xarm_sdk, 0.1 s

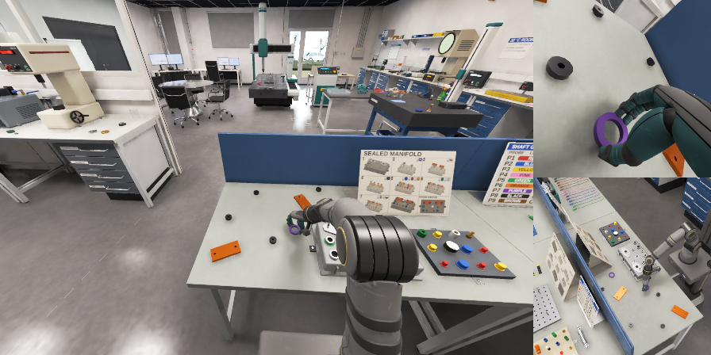R 510 67 28, 0 0 -100, 76 65 0, 39, tips 13 13 105, 20 65 105, 5 65 105. Base. Camera 27 164 638, 81 4 -59, 5 -100 0
arm.set_servo_cartesian([510.3, 67.3, 27.8, -179.8, 0.2, 130.2])
arm.set_gripper_position(409)
arm.move_thumb(12.7, 13.3, 104.5)
arm.move_index(20.4, 64.8, 105.3)
arm.move_middle(5.2, 64.5, 105.0)
base.move(0.0, 0.0, 0.0)

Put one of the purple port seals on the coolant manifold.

arm.set_servo_cartesian([522.8, 24.9, 76.2, -179.7, 0.1, 130.2])
arm.set_gripper_position(264)
arm.move_thumb(12.8, 17.2, 104.0)
arm.move_index(19.3, 62.3, 104.8)
arm.move_middle(5.2, 63.1, 104.5)
base.move(0.1, 0.0, 0.0)
